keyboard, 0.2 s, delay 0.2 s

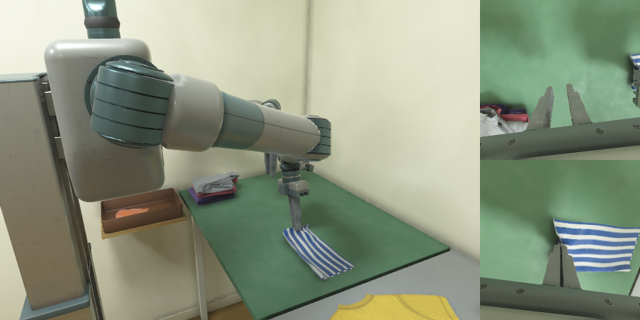R 180 596 990, 9 97 -21, 38 -23 -89, 2. L 109 482 1219, 0 100 0, 40 0 -92, 27. Base. Camera 1414, -1 33 94, 100 3 0

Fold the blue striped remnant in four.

R> a2 r4 w6 i3 j1 z40
